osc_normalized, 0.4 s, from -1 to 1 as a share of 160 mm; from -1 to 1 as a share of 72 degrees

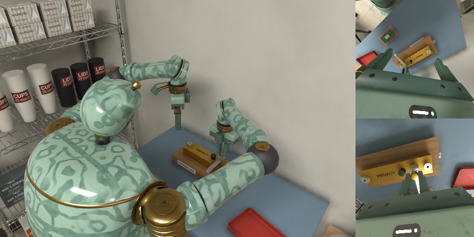R 548 -101 994, -1 0 -100, 0 -100 0, 19. L 439 48 1155, 0 0 -100, 74 67 0, 110. Base. Camera -195 -528 1714, 62 56 -55, 67 -74 -1

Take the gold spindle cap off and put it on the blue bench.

[-0.251, 0.126, 0.016, 0.000, 0.000, 0.000, 0.99, 0.127, 0.508, -0.194, 0.003, 0.001, -0.430, -1.00, 0.000, 0.000, 0.000]
